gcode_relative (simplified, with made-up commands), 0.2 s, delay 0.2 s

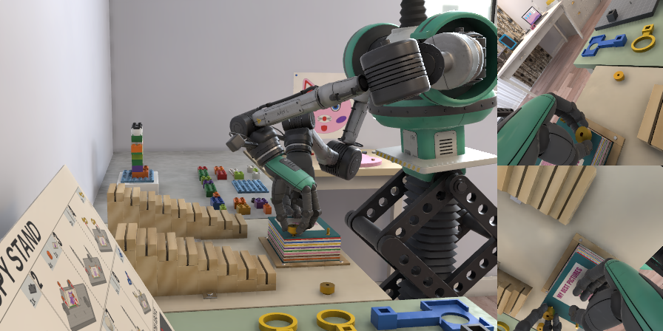R 365 156 94, 14 93 -35, 0 -35 -94, 14, tips 15 32 124, 21 61 125, 4 61 125, -13 62 121, -28 64 110. L 388 250 76, -1 1 -100, 82 -57 -1, 16, tips 16 -32 124, 24 -63 125, 6 -63 124, -10 -43 56, -22 -42 51. Base. Camera 663 1334 391, -17 -97 -17, -99 17 1

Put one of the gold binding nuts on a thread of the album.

T1 G91 G1 X0.0 Y0.0 Z0.0 A0.0 B0.0 C0.0 S17.4
T2 G91 G1 X-1.0 Y1.2 Z-0.3 A-0.3 B-0.1 C21.2 S21.1
T2 M100 (thumb) -0.4 2.5 -0.3
T2 M100 (index) 0.4 -2.3 0.1
T2 M100 (middle) 0.7 -1.0 0.0
